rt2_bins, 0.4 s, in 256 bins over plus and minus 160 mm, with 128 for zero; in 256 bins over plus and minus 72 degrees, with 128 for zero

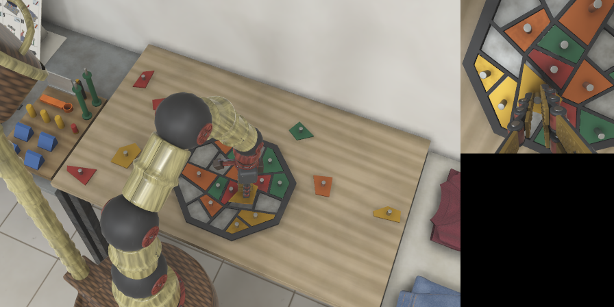R 468 3 63, 0 0 -100, 74 67 0, 11. Base. Camera -194 -434 1550, 42 32 -85, 59 -81 -1

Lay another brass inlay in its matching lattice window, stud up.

0 128 128 110 128 128 126 255 128 128 128
